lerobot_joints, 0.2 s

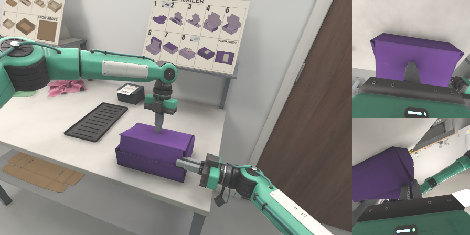R joints 60 55 -74 101 -13 46 -86, 559 -112 94, -1 100 0, -98 -1 22, 10. L joints 107 6 -114 60 126 -90 47, 668 12 111, -24 -1 -97, 1 -100 0, 0. Torso joints 480. Base. Camera 172 -194 521, 80 23 -55, 31 -95 7
{"right_j1.pos": 59.5, "right_j2.pos": 54.9, "right_j3.pos": -74.0, "right_j4.pos": 101.4, "right_j5.pos": -12.9, "right_j6.pos": 45.8, "right_j7.pos": -85.9, "right_grip.pos": 9, "left_j1.pos": 106.8, "left_j2.pos": 6.0, "left_j3.pos": -113.8, "left_j4.pos": 59.5, "left_j5.pos": 126.2, "left_j6.pos": -89.6, "left_j7.pos": 47.4, "left_grip.pos": 0, "t1.pos": 479.8, "forward.pos": 0.0, "left.pos": 0.0, "turn_left.pos": 0.0}

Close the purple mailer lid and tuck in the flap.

{"right_j1.pos": 59.4, "right_j2.pos": 54.9, "right_j3.pos": -74.0, "right_j4.pos": 101.6, "right_j5.pos": -12.8, "right_j6.pos": 45.6, "right_j7.pos": -85.8, "right_grip.pos": 15, "left_j1.pos": 106.6, "left_j2.pos": 6.0, "left_j3.pos": -113.9, "left_j4.pos": 59.6, "left_j5.pos": 126.2, "left_j6.pos": -89.4, "left_j7.pos": 47.5, "left_grip.pos": 0, "t1.pos": 479.4, "forward.pos": -0.2, "left.pos": 0.0, "turn_left.pos": 0.0}
